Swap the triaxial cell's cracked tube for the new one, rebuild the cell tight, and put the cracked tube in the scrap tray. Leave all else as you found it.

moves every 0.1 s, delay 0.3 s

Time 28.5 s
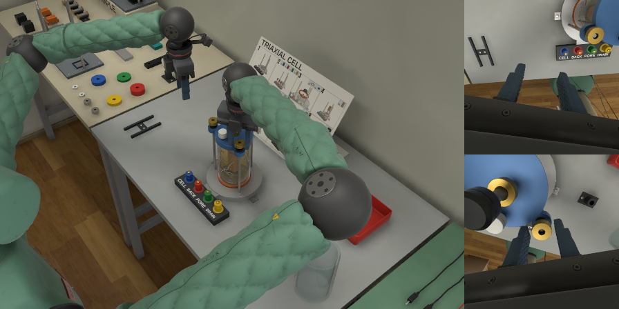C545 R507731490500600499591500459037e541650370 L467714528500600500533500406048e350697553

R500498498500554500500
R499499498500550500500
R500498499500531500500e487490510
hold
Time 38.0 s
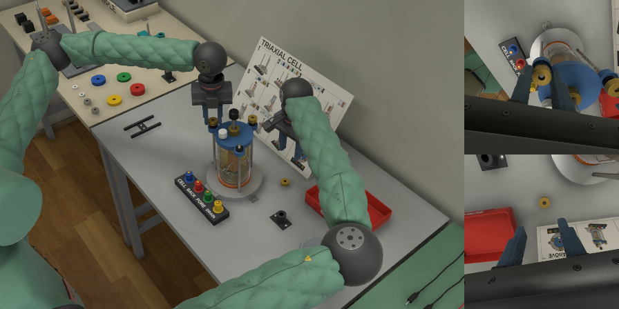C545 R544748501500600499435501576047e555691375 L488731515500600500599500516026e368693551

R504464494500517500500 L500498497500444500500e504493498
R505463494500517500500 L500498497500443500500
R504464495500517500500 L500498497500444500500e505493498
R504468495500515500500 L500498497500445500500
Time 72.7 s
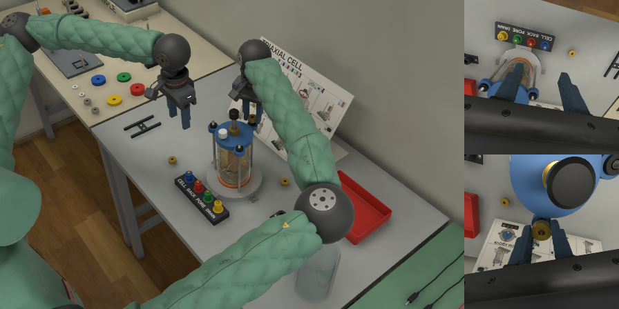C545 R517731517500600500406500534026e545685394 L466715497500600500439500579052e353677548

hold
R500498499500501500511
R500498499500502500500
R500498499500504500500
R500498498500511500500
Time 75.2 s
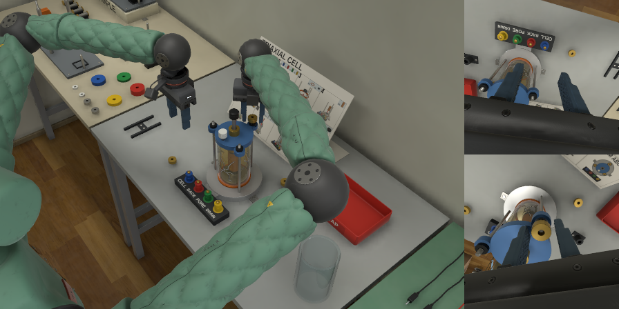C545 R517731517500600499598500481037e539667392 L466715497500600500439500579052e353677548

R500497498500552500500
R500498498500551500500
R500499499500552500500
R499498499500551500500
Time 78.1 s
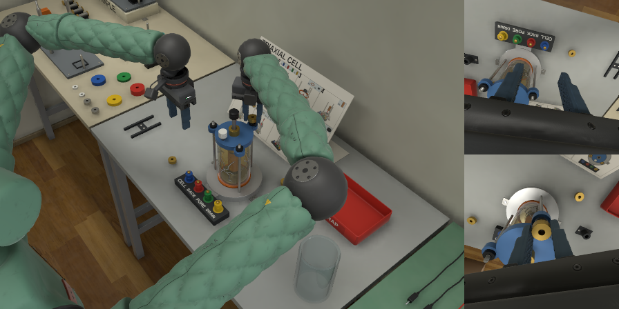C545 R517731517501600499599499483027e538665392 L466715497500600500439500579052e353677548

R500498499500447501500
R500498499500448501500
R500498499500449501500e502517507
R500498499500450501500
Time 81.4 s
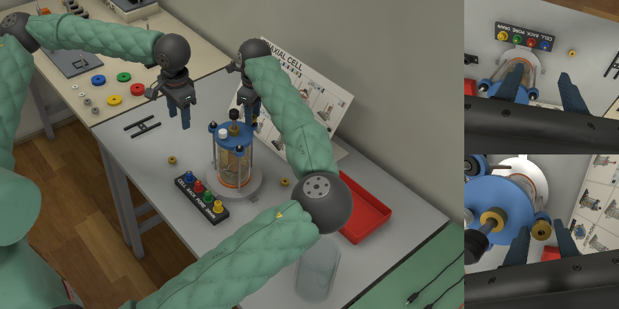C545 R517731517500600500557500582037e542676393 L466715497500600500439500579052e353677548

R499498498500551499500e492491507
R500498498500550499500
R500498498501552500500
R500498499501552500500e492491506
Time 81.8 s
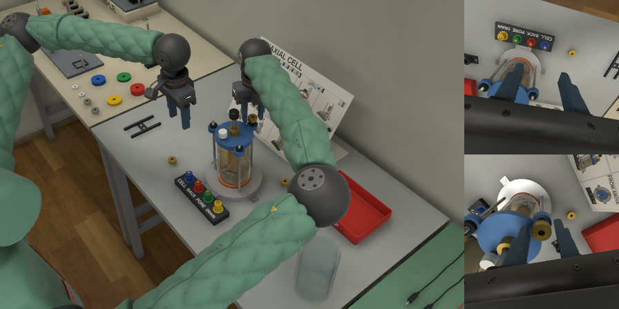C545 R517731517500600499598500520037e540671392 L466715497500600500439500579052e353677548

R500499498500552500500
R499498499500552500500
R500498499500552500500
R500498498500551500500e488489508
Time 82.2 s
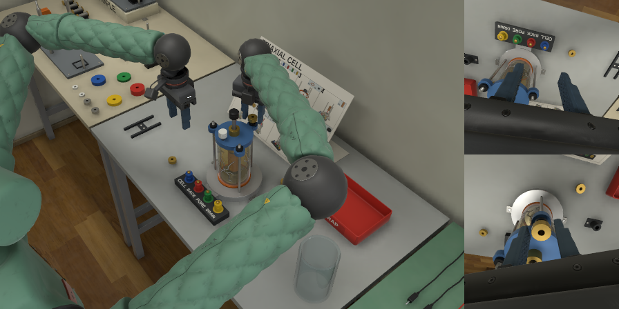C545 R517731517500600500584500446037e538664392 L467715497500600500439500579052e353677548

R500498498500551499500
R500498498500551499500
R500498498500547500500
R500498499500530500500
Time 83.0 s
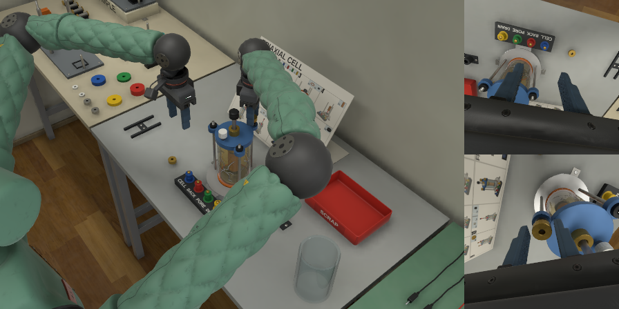C545 R517730517500600499468499405037e529651393 L466715497500600500439500579052e353677548

R499498498501496500500
R499498498500489500500
R500498499500480500500
R500498499500466500500
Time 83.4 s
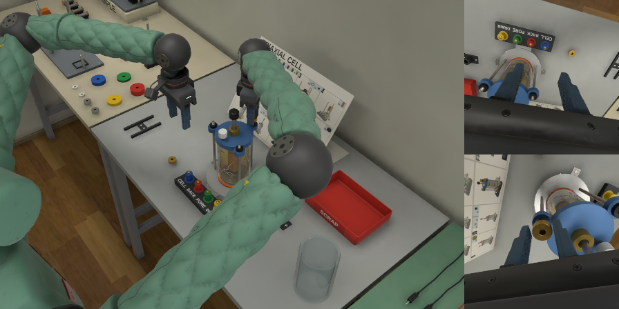C545 R517731517500600500469500405027e529651393 L467715497500600500439500579052e353677548

R500498499500455500500
R500498499500450501500e509523507
R500498499500447501500
R500498499500448500500
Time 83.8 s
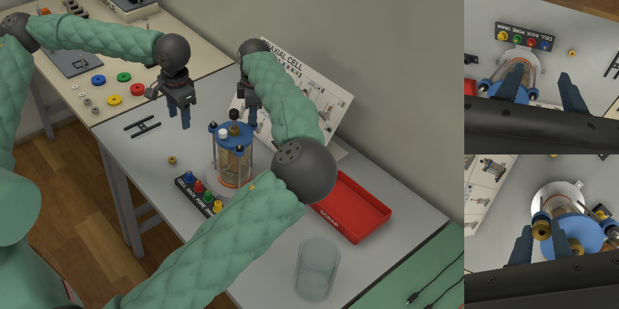C545 R517731517501600500507500400027e532654392 L466715497500600500439500579052e353677548

R500498499500449500500
R500498499500449500500
R500498499500449500500e505520507
R500498498500448500500
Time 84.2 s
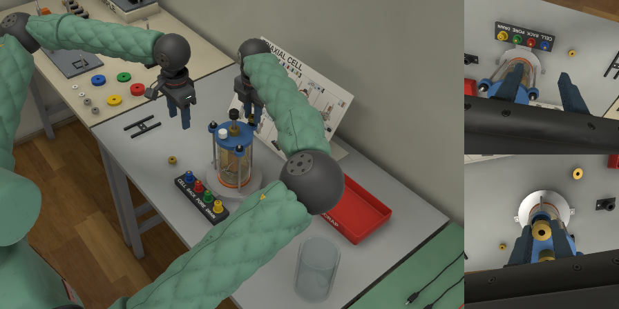C545 R517730517500600500574499433027e536661392 L466715497500600500439500579052e353677548

R500498498500448500500
R500498498500448500500
R500498499500449501500e502517508
R500497499500449500500
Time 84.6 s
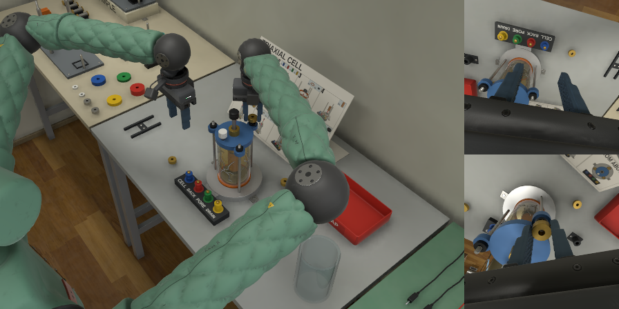C545 R517730517500600500600500494027e539667392 L466715497500600500439500579052e353677548

R500497499500448500500
R500497499500448500500
R500496499500449500500
R500496499500449500500
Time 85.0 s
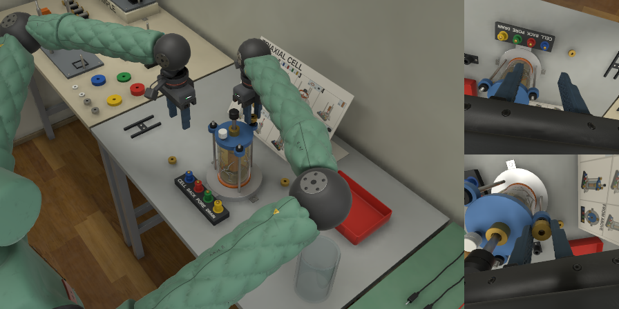C545 R517730517500600500569500572027e541673392 L466715497500600500439500579052e353677548

R500496499500448501500e500514508
R500496499500448501500e499512508
R500495499500448500500
R500495499500448500500
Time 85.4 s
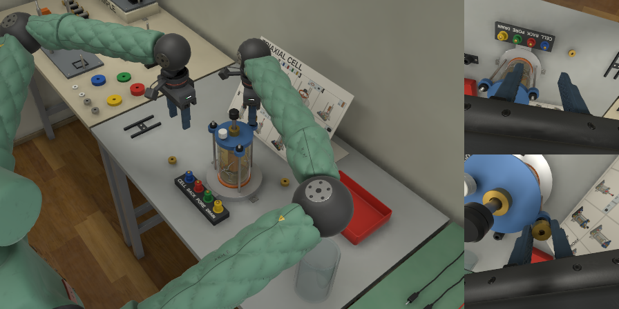C545 R517730517500600500501500600027e543679393 L467715497500600500439500579052e353677548

R500495499500448500500
R500494499500448500500
R500495499500452500500e498510508
R500498498500470500500e498507506
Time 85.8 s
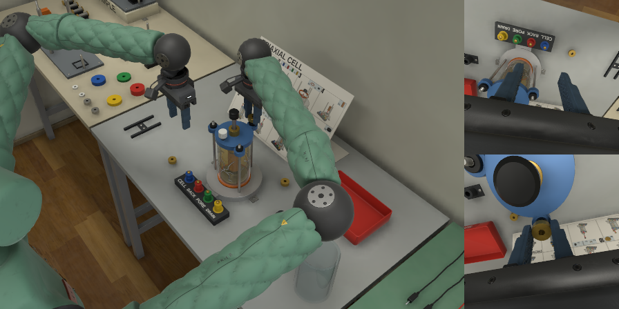C545 R517730517500600499431500572027e544683393 L467715497500600500439500579052e353677548

R500499498500489500500
hold
hold
R500489499
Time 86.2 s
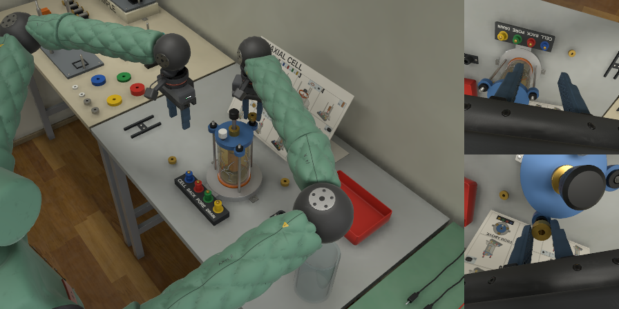C545 R517729517500600500403500526027e545685394 L466715497500600500439500579052e353677548

R500479498
R499466497e494486506
R499456495501499500500e493480505
R499454489501498500500
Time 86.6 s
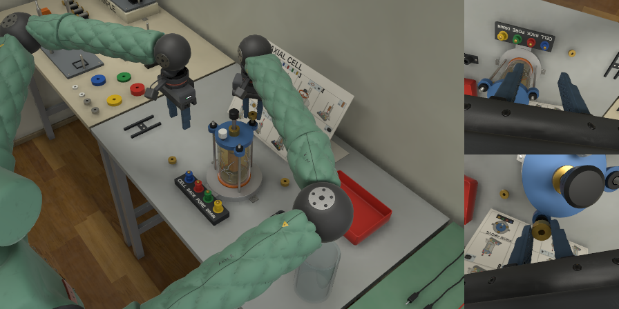C545 R517728517500600499403500524027e544685394 L467715497500600500439500579052e353677548

R499461480500498500500
R499476469500498500500
R498491460500497500500
R498508454
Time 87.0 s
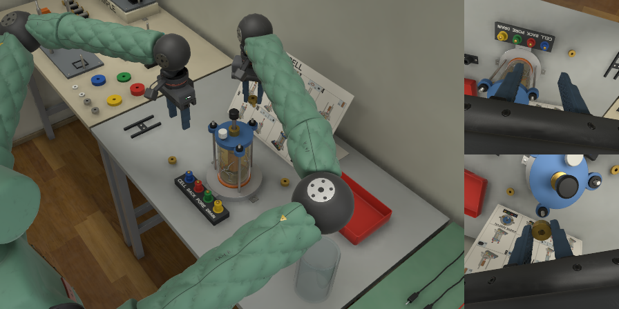C545 R516712515500600500403500523027e543676392 L466715497500600500439500579052e353676548

R498520453499498501500 L501498499
R498527452 L507495501
R497527453499498500500e518517466 L516491504
R497528453e517516464 L529486507
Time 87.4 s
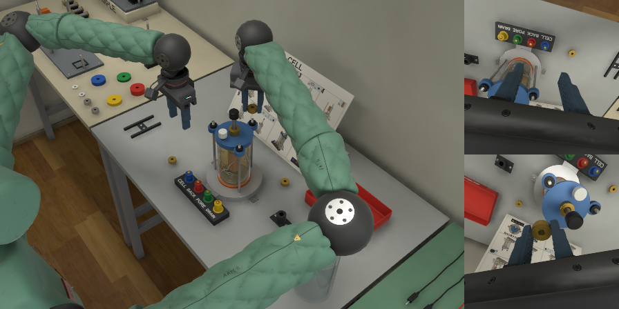C545 R515709497501600500402501519027e549674380 L467715497500600500439500579052e353676548

R497529453500498500500e516519465 L539481509
R498531456e515522466 L546478510
R498535459500498501500e513523468 L548478512
R498539464 L545483512
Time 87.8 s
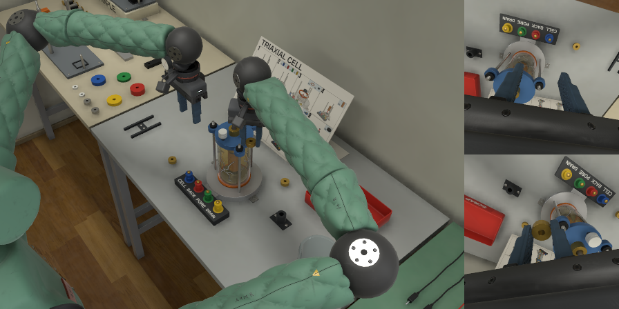C545 R514721478501600500401501517027e557680362 L476711500500600499439500579052e359674547

R498544470499498500500 L540490511
R498547478499498500500 L530507508
R498549485500498500500e506528490 L519524505e520512500
R498550491e504527495 L508540502e511518504
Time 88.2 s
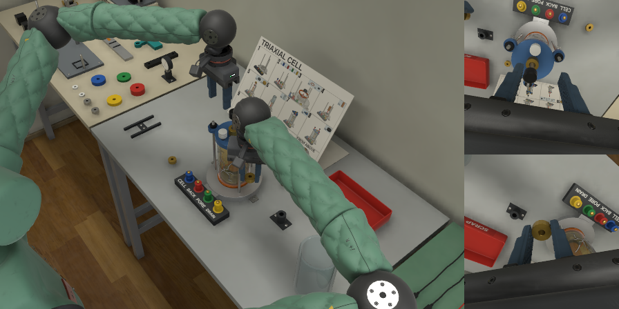C545 R513738461500600500401500514027e563689347 L496703505499600499439500579052e376670544

R498550495500499500500e503529500 L501547500e506523506
R498551498500498500500e502530504 L499546500e505524506
R500548500e501528505 L499538499e505521505
R500538499 L499528498
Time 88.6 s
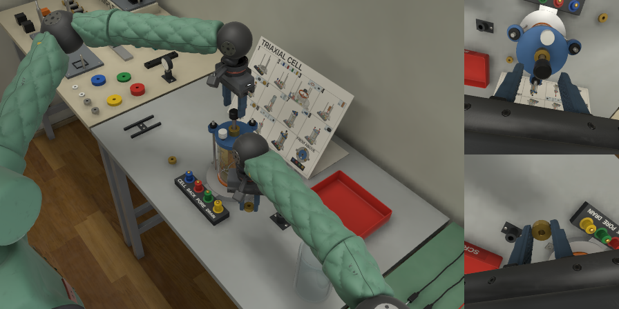C545 R513757456500600500401500512027e565699342 L503713507500600500439500579052e383673543

R499526499 L499518499
R499518499 L499508499
R499511499
R499505499
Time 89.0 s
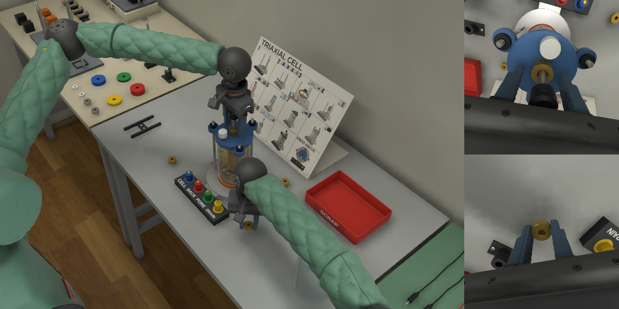C545 R513777456500600500401500510027e566710342 L503730507500600500439500579052e383681546

hold
hold
hold
hold
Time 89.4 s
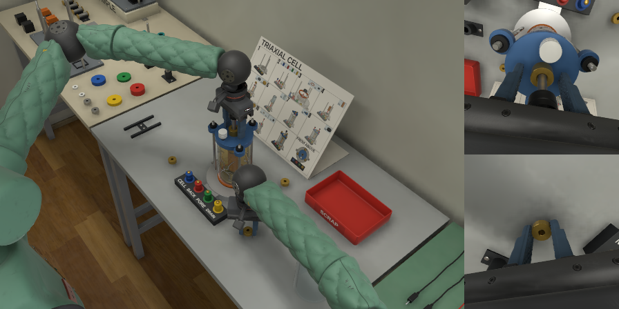C545 R513784455500600500401500510027e566713342 L503733507500600500439500579052e383682546

hold
L499499499
R499499500
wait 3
R500498499500500500540 L499498499500500500460
R500498499500500500540 L499498499500500500460
R499498499500500500540 L499499499500500500460
R499499499500500500540 L499499499500500500460
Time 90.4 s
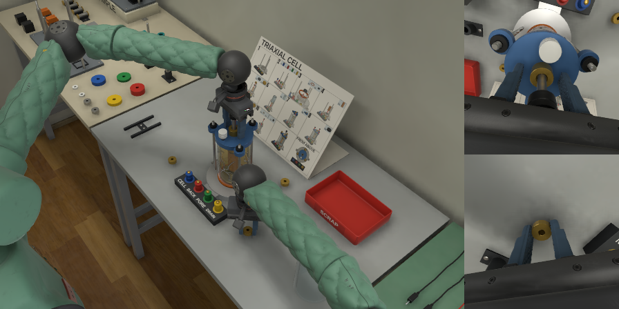C545 R513784456500600500401500510027e566713343 L503733507500600500439500579052e383682546

R499499500500500500540 L499499499500500500469
R500499500500500500540
hold
hold
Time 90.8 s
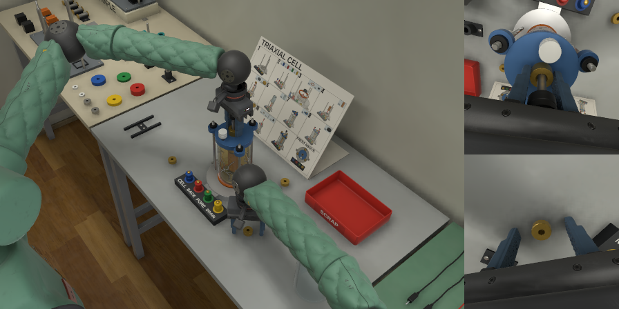C545 R513784456500600500401500510070e566713343 L503733507500600500439500579031e383682546

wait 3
R499498499
L499495499
L499489499
L499482499
L500476499
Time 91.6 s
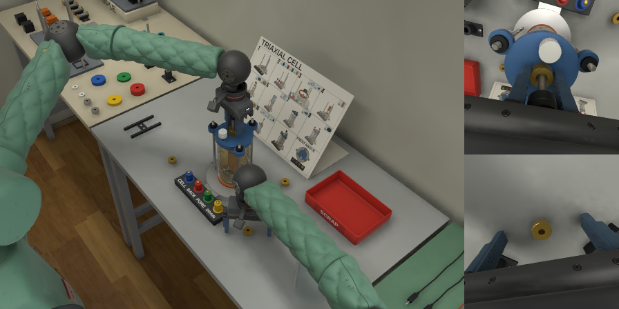C545 R513784456500600500400500510110e566713343 L503733507500600500439500579032e383682546

R499494499 L499471498
R499486499 L499469499e506490496
R499473500 L499465499e505487495
R499460501500501500500 L497460500e505487495
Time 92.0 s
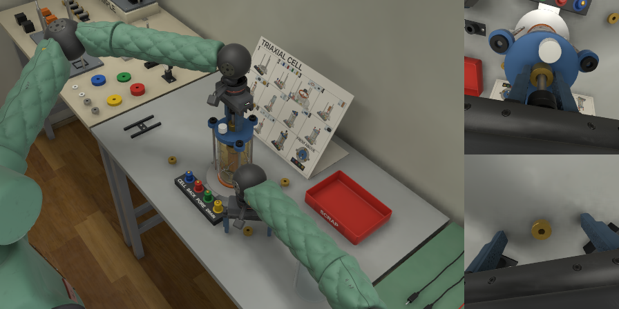C545 R513784456500600500400500510110e566713343 L503727507500600499439500579032e383680546

R498450506500502500500 L492460502e500488496
R497448511500504500500 L484468505e492492499
R495447519500507500500 L474479510e482499503
R494451526500510500500 L464490515e471506507
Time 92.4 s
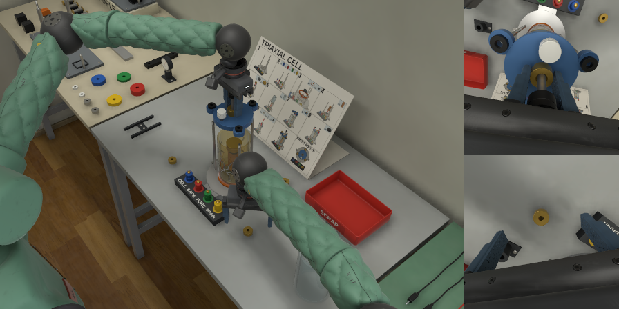C545 R513771456500600500401500511110e566708342 L502712507500600499439500579032e382674544

R492456533500513500500 L456499518e463511509
R491460537500515499500 L452503519e458515509
R491461539500516499500 L450504519e455515507
R491464539500515500500 L450505519e454516505
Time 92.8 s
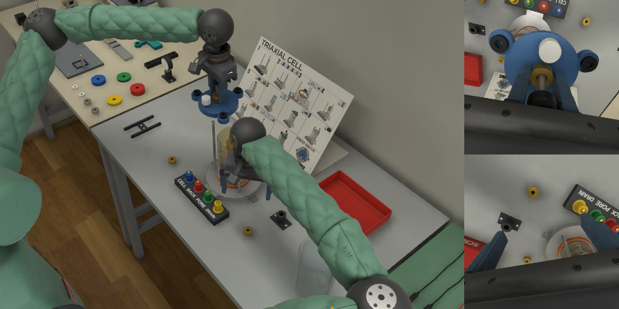C545 R511749466500600500403500523110e564697350 L490707512500600500439500579032e372672545

R492464539501515500500 L454507517e457517504
R492464540501516500500 L458511515e461519503
R492466539501516500500 L468517511e471518502
R492471537500516500500 L479524507e480518502
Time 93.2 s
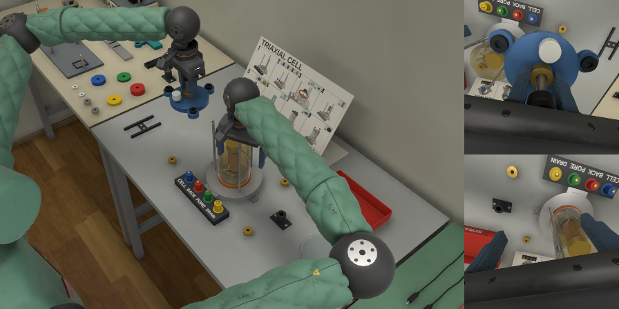C545 R507733484500600499411500545110e558687366 L469711522500600499439501579032e350678548

R494481531500516500500 L489523503e490514502
R496498524501516500500 L495516500e497510502
R497516515501514500500 L499508498e501507502
R498533506501511499500 Le504503501
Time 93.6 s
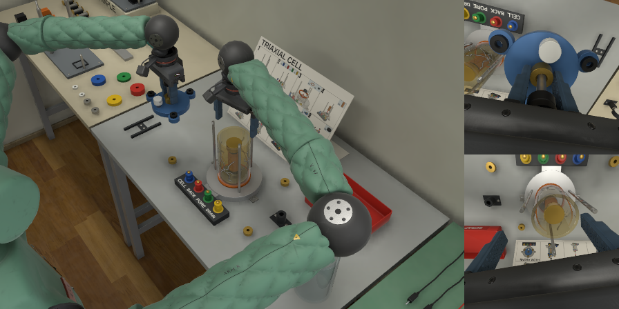C545 R504721499500600499422500563110e550678381 L457719527500600499439501579032e335685549

R499539501501507499500
R499535499
R499526499
R500524498e500514507
